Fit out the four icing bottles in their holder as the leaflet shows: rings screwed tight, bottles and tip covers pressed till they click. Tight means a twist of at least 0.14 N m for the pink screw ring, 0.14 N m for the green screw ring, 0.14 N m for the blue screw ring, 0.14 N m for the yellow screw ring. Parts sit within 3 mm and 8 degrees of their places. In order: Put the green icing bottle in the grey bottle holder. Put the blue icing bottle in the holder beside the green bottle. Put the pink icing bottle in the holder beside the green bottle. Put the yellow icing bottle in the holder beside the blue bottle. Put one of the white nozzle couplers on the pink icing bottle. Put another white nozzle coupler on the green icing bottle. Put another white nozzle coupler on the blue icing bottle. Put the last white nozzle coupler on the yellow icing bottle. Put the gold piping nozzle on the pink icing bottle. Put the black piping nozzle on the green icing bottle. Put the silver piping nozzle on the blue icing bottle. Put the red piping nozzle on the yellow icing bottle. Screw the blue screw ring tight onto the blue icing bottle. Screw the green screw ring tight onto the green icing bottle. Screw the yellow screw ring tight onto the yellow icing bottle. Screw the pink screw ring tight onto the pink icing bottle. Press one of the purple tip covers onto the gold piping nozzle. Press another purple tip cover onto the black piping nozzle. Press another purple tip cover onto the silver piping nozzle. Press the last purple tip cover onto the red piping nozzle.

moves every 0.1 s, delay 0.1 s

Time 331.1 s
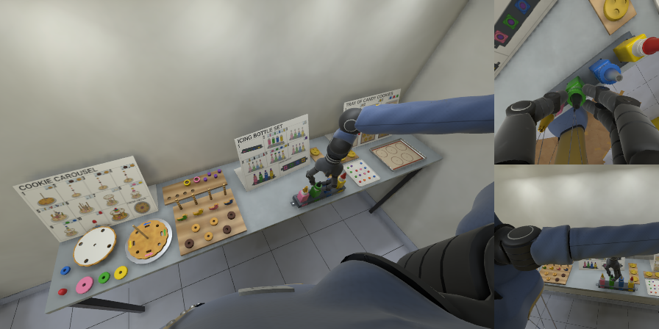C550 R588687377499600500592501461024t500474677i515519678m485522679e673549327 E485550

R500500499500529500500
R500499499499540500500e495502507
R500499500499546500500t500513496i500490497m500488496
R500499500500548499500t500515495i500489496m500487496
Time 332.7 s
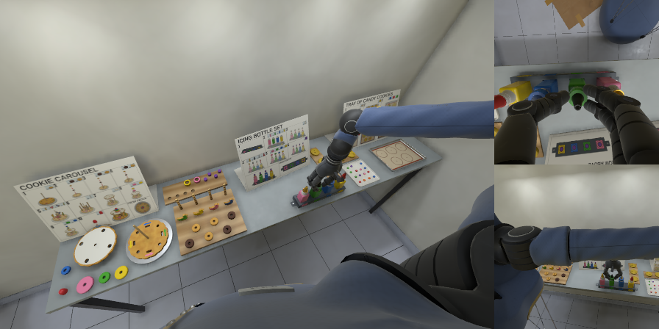C550 R588688376500600500400500491023t500476676i515520679m485524679e674554325 E485550

R502500501500549500500
R502500501500549500500e496501506
R503499501500549499500
R503499501500547499500
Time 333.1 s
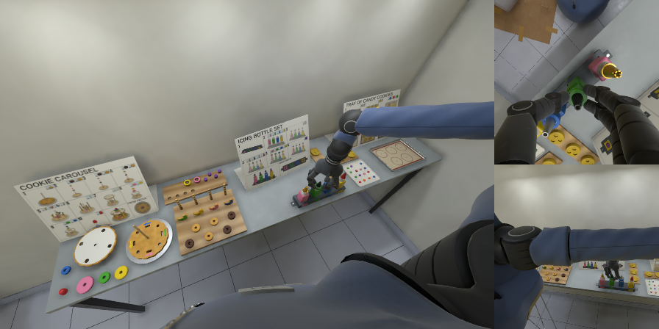C550 R588688376500600500418500558023t500476676i515520679m485523679e674554326 E485550

R503500501500540499500
R504500501500530500500
R505500501501517500500t500514495i500489496m500484495
hold
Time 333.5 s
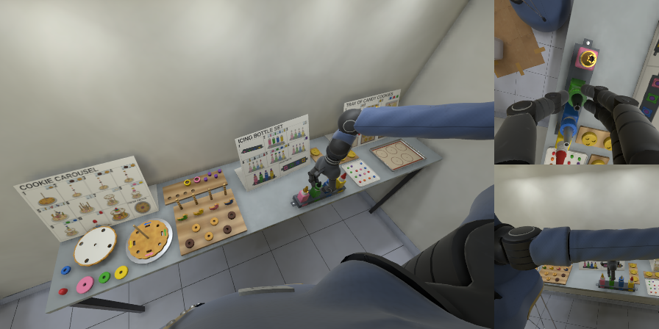C550 R587688376499600500450500587022t500476676i515516678m485524679e675555325 E485550

R506500501500502499500
hold
hold
Rt500509497i500494498m500489497
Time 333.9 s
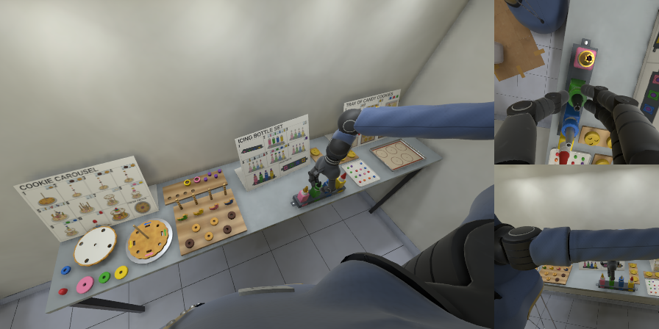C550 R587688376500600499450500587022t500475676i515516678m485524679e675555325 E485550

Rt500502499i500499499m500497499
Rt500499500i500501500m500501500
Rt500497500i500502500m500502500
Rt500496500i500503500m500503500
Rt500494500i500506499m500505499
Ri500512500
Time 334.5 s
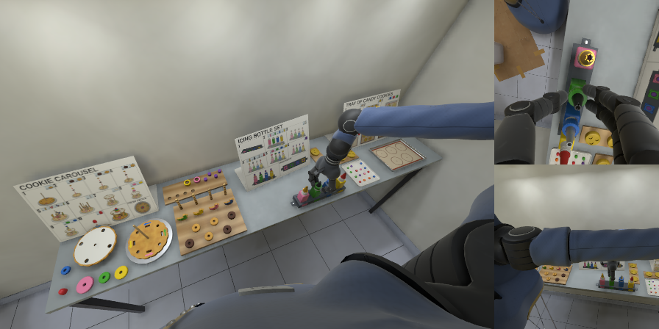C550 R587688376500600499451500587031t500471676i515522678m485528679e675555325 E485550

Rt500498500i500511499m500502499
Ri500509499
Ri500503500
Ri500499501m500499500
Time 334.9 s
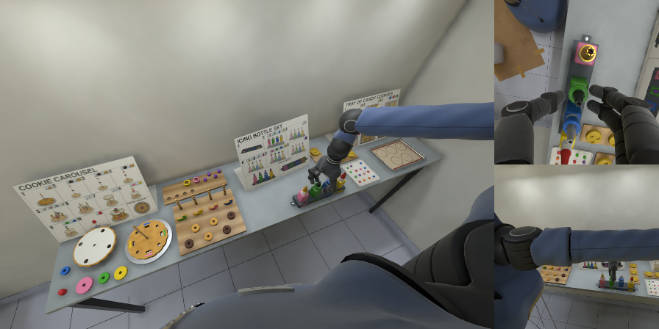C550 R588688376500600500451500587040t500469676i515533677m485530678e674555324 E485550

Ri500497501
hold
hold
R499490499t500499501i500501500m500501500
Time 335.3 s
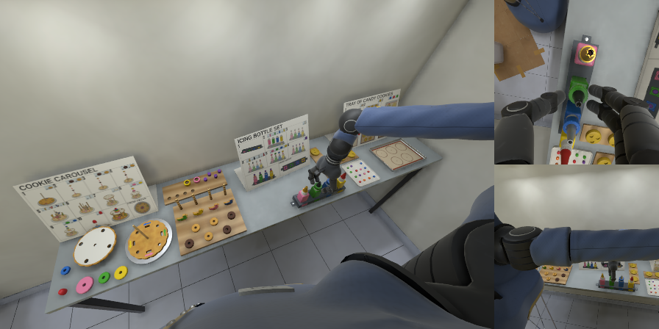C550 R588688376500600499451501587038t500469676i515530678m485529678e674555325 E485550

R495480499i500501500e497492506
R481469500
R464464502500499500500
R450469504500494499500
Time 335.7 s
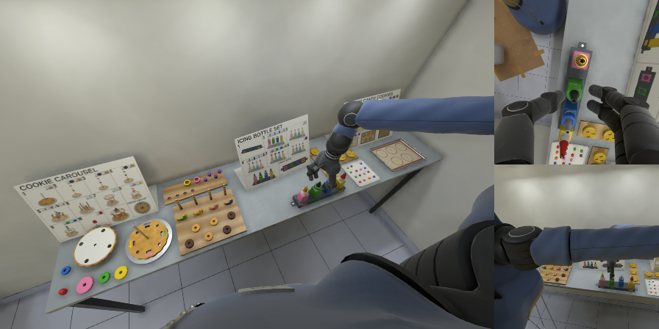C550 R580677377500600500451500587040t500468677i515531678m485530679e672552328 E485550

R441476506500488499500e458495552
R436484506500482499500e451495556
R435488506500477500500e446494555
R435491505500473500500
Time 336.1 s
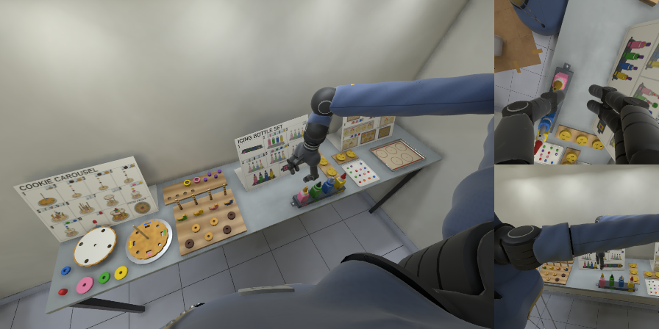C550 R555669379501600501431500573040t500468677i515531678m485530679e655549348 E485550

R436493505500472500500
R436496505500472500500
R436498506501472500500e438500541
R435500506501472500500e433499539
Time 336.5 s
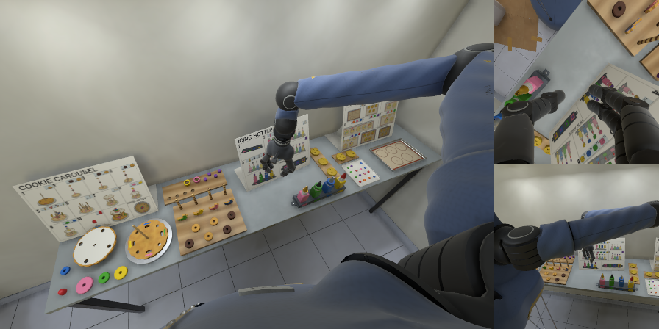C550 R528667382501600501408500538040t500468677i515531678m485530679e631548366 E485550

R436502506501473500500
R436503506501472501500
R436504506501472501500e434503526
R437506506501472500500
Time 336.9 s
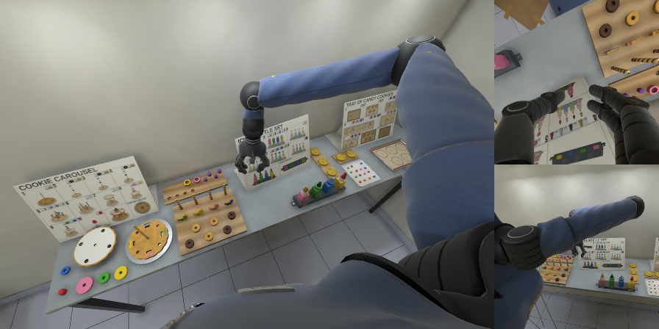C550 R497668385501600502400501493040t500468677i515531678m485530679e604547379 E485550

R438507506501472500500
R437507506501472501500
R437510506501472501500
R438512506501472502500e435504508
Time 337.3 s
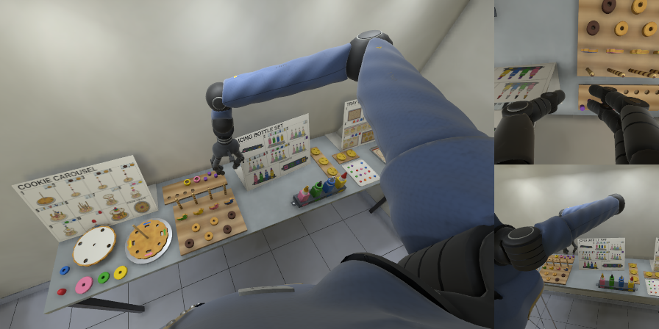C550 R469672388500600502412501452040t500468677i515531678m485530679e577549385 E485550

R439514506501472502500e434504505
R441515507501473501500e438507501
R441519506501474501500e437512498
R441522506501477502500e438514495
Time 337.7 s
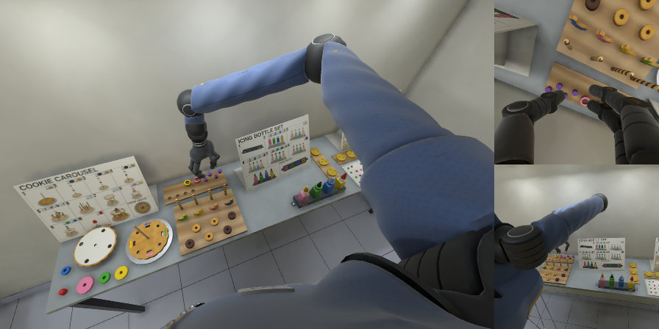C550 R446680390499600501434500425040t500468677i515531678m485530679e551552386 E485550

R446526506501482502500
R452534506502489501500
R460539504502495501500
R476534502
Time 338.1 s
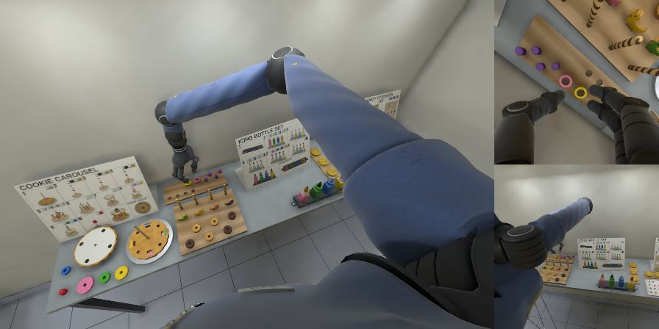C550 R425694392498600501449500414040t500468677i515531678m485530679e528561382 E485550

R493525501
R502513500
hold
R502499500
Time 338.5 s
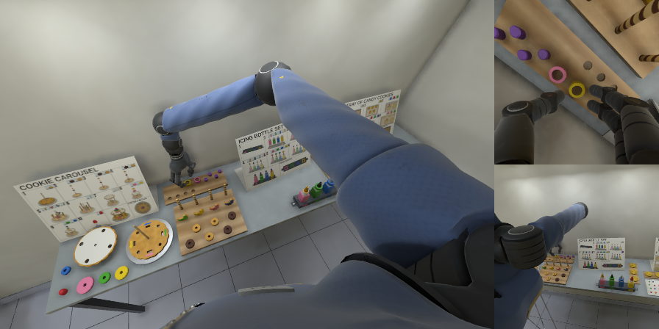C550 R422701392497600502449500414040t500468677i515531678m485530679e525566381 E485550

hold
hold
hold
R503499499
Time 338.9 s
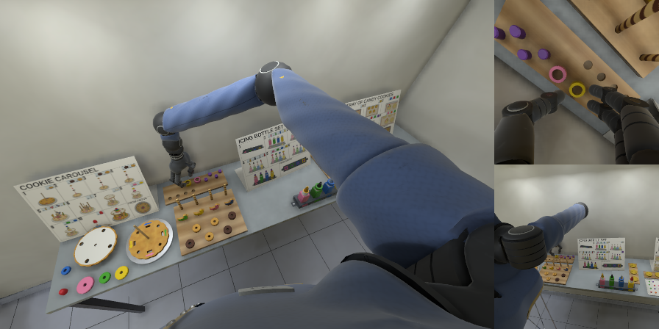C550 R423701392497600502449500414040t500468677i515531678m485530679e525566381 E485550

R504499499
hold
hold
hold
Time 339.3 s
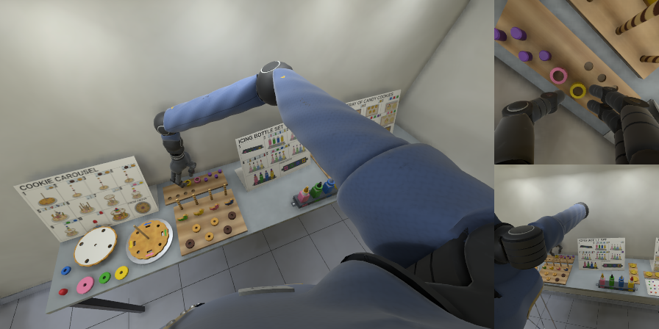C550 R423701392497600502449500414040t500468677i515531678m485530679e526566381 E485550

R501504499
R501508499
R501512499
R501513499
R501512499e490510496
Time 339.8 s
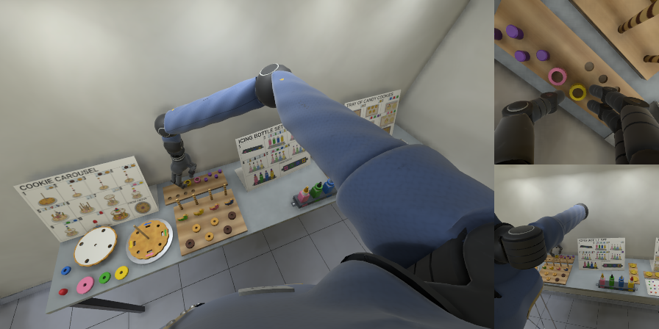C550 R423705392497600502449500414040t500468677i515531678m485530679e525569380 E485550

R501509499t500505500i500495500m500495500e490508496
R501504499t500506500m500494500e492506497
Rt500506500i500495500m500494500
Rt500506500i500495500m500494500
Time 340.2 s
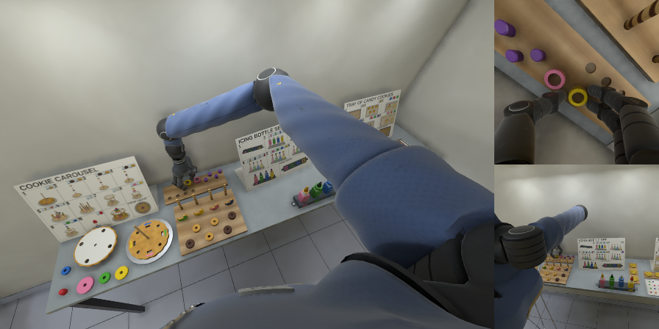C550 R423708392497600502449500414031t500473677i515527678m485526679e524569380 E485550

Rt500506500i500495500m500494500
Rt500501499i500495500m500499499
Rt500503499i500499500m500497499
Rt500506498i500498499m500495498
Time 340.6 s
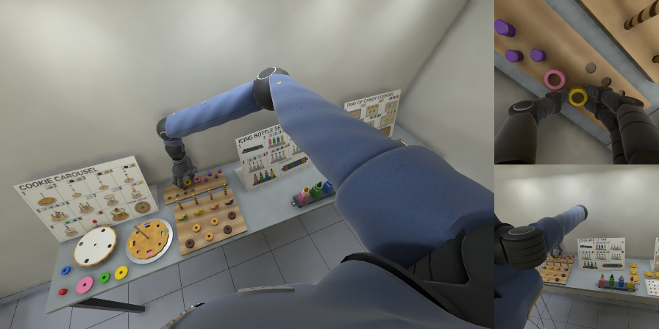C550 R423708392497600502449500414027t500474677i515523679m485525679e524569380 E485550

Rt500509497i500496498m500493498
Rt500511497i500494498m500491498
Rt500510497
hold
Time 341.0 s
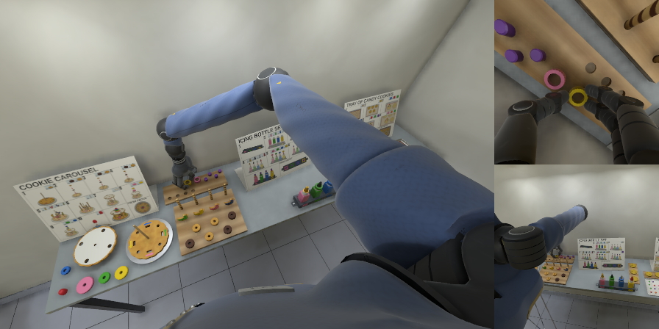C550 R423708392497600502449500414025t500476677i515523678m485524679e524569380 E485550

Rm500491497
hold
hold
R503490499
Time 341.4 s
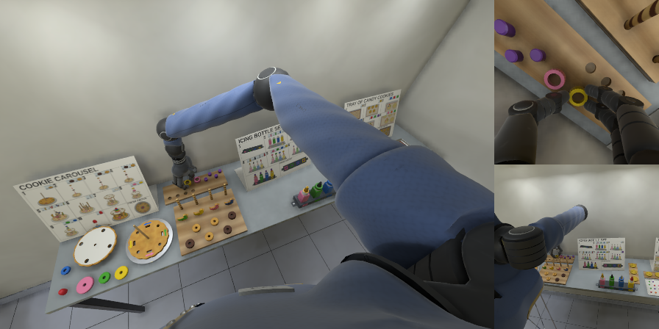C550 R423708392497600502449500414025t500476677i515523678m485524679e524569380 E485550

R507479498500499500500
R520467494500497500500
R535461489499494500500
R547460486499488500500e541469511
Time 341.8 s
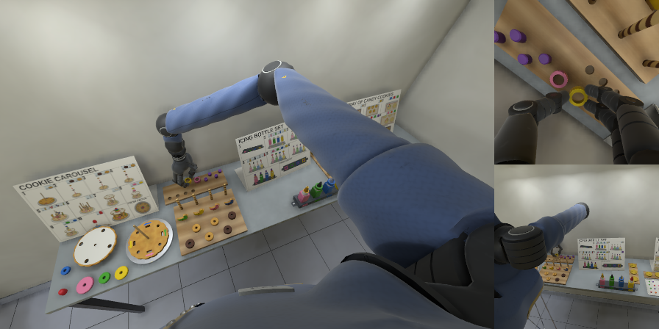C550 R431695390497600503453501412025t500476677i515523678m485524679e534561383 E485550

R554464484499483500500
R557469484499479500500
R560473485499476499500
R562477486499474499500e551473501
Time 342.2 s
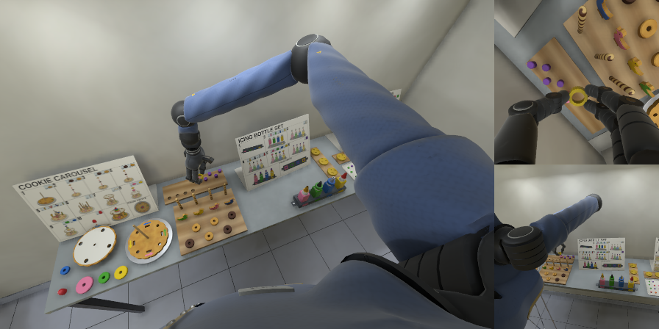C550 R450683385495600502476501403025t500476677i515523678m485524679e557546386 E485550

R562480488499474499500e550476498
R565483490499474499500e552479495
R566487491499474499500e553483492
R566487494499474500500e556483489
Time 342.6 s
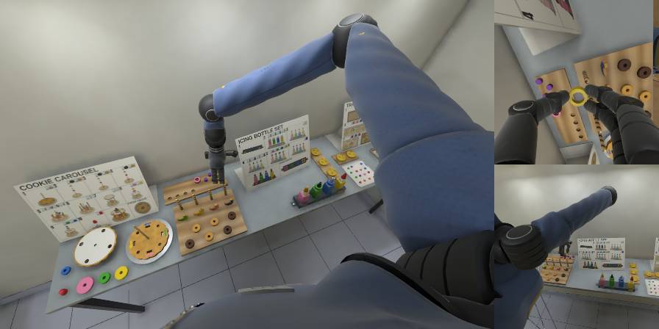C550 R480674380496600500518501402025t500476677i515523678m485524679e581535384 E485550

R566490495499474500500e557485487
R566493496499474499500e554488485
R567494498499474499500e554490482
R566496499500474499500e552492480
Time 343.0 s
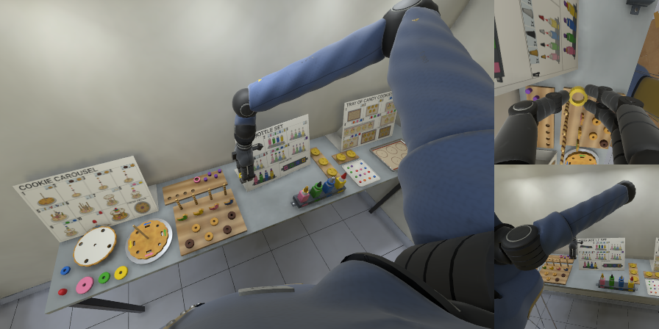C550 R504671379496600499550501414025t500476677i515523678m485524679e607529377 E485550

R566496501500474500500e552492477
R566497501500475500500e549494475
R567497502500475499500e548496473
R566498503500474499500e545497472
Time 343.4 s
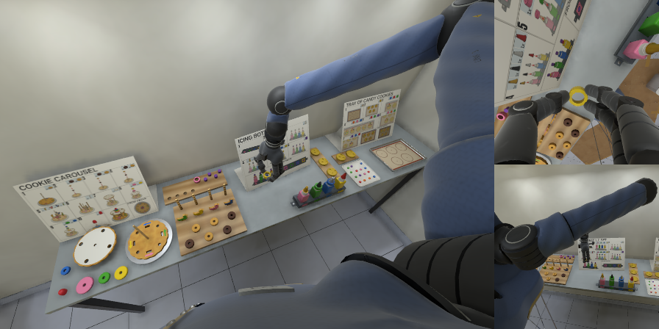C550 R532670380497600498579501438025t500476677i515523678m485524679e631526364 E485550

R565499504500474499500e542499471
R565498505500474500500e540499469
R566499505500474500500e538501468
R564499505500475499500e534502470
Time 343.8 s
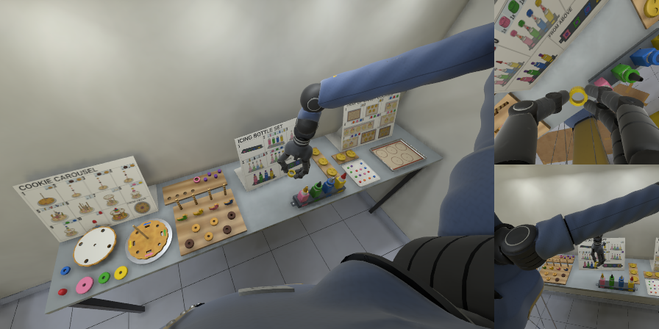C550 R560669383498600496596501472025t500476677i515523678m485524679e652525348 E485550

R564499505501475499500e532504469
R563500505501475499500e530505469
R562500505501477499500e529518468
R562501506500480499500e531532465
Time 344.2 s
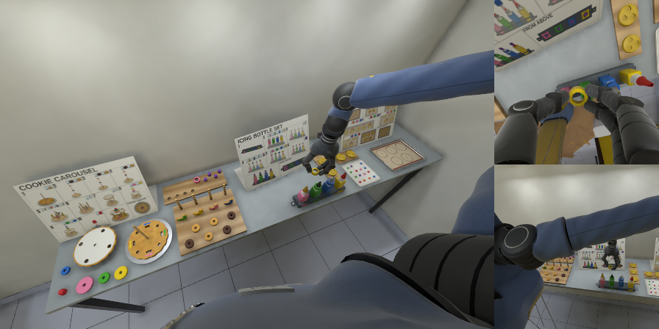C550 R587669385499600496600501509025t500476677i515523678m485524679e669530331 E485550

R564502506500484499500e530538463
R563505506501489499500e524531467
R556509505501494499500
R537512503
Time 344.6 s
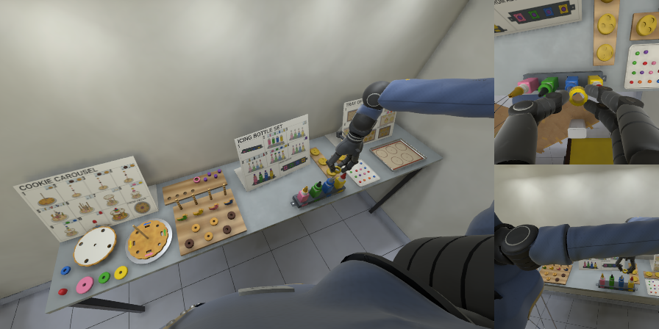C550 R613672388500600496596502529025t500476677i515523678m485524679e681544313 E485550

R518513502
R505508501
hold
hold
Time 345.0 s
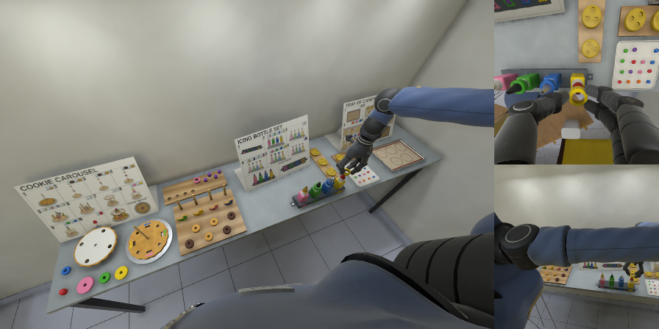C550 R621676390500600496595501530025t500476677i515523678m485524679e682545312 E485550

R499499498
hold
hold
hold
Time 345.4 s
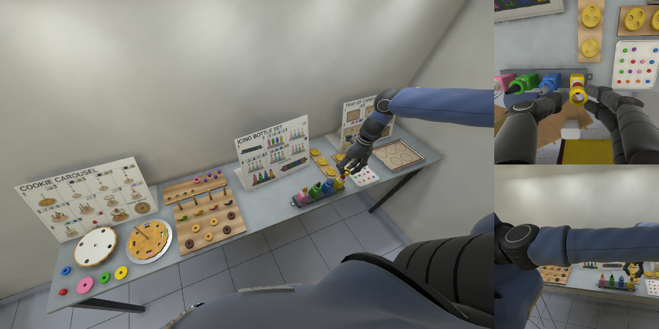C550 R621677390501600496595501530025t500476677i515523678m485524679e682545312 E485550

R497499499
hold
hold
hold
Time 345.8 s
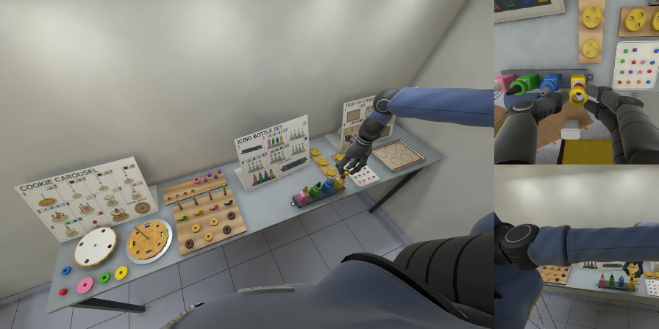C550 R620677390501600496595500530025t500476677i515523678m485524679e682545312 E485550

R499505498
R500513499e494507512
R500518499
R500519499
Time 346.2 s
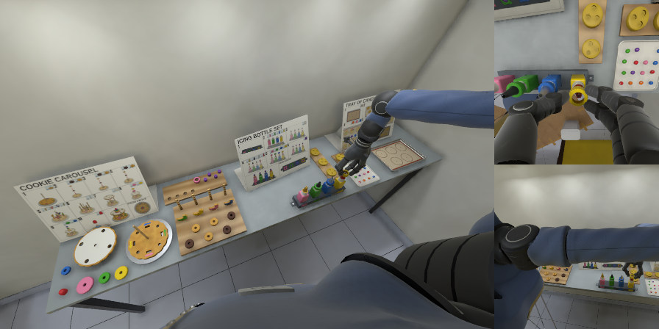C550 R620681390501600496595501530025t500476677i515523678m485524679e681546314 E485550

R499514499
R499510498
R500505498
hold
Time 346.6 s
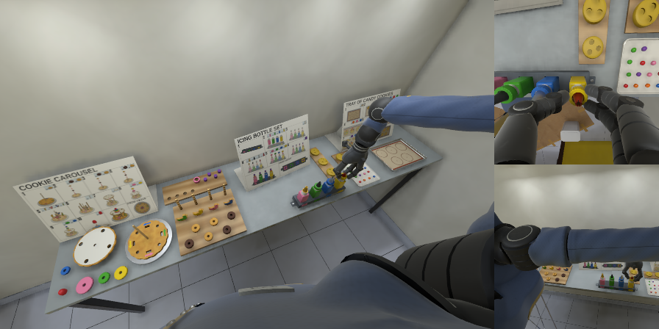C550 R620686389501600496595501530025t500476677i515523678m485524679e680547315 E485550

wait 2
R500500499t500510497i500493498
R499501499500502500500t500513496i500491497m500489497
R500501499500512500500
R500501499500524500500
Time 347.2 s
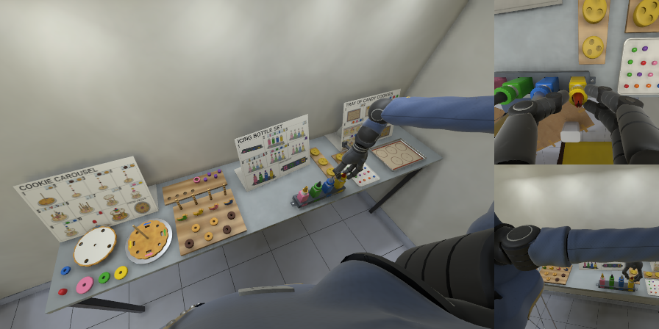C550 R620686390500600496597501523024t500476677i515522678m485524678e680548315 E485550

R500500500500537500500
R501500500500546500500
R501500500499551500500e497500507
R501500500499551500500
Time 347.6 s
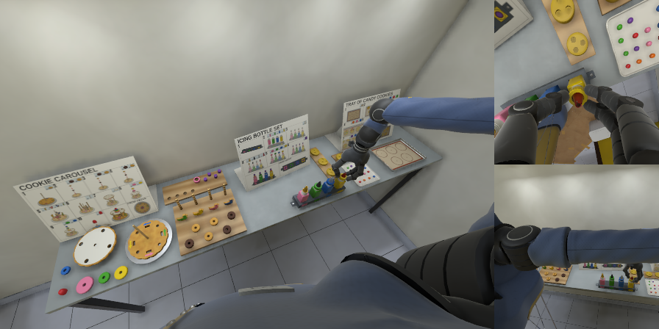C550 R620686390498600496593501462024t500476677i515522678m485523678e681549314 E485550

R501500500500550500500
R501500499500550500500
R501500499500549500500
R501500499500549500500
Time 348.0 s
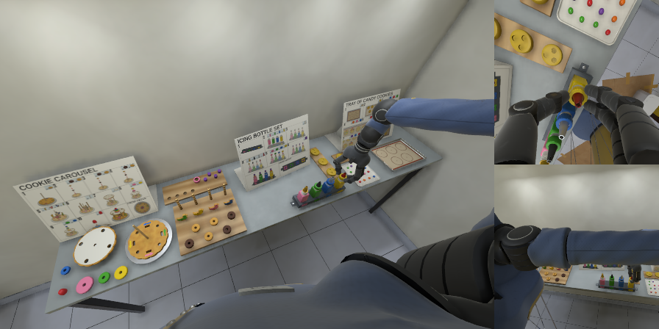C550 R621686390496600499544500410024t500476677i515522678m485524679e683550311 E485550

R501500499500549500500e498500505
R501500499500550500500
R501500498500549500500
R501500498499549500500
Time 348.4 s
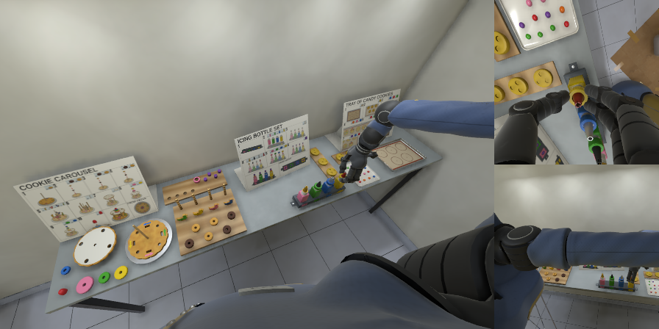C550 R621687390496600502474501403024t500477677i515523678m485524679e684550309 E485550

R501500498499549500500
R501500498500548500500
R501500497500548500500e496501508
R500500497500549500500
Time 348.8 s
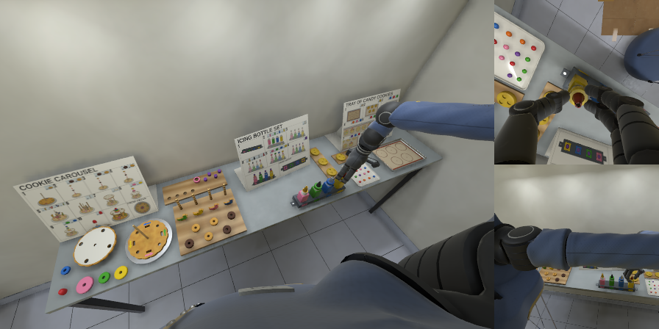C550 R621687390498600503417500444024t500477677i515523678m485524679e684551308 E485550

R500500498500548500500
R500500498500548500500
R500499498499547500500
R499499498499546500500e494500513
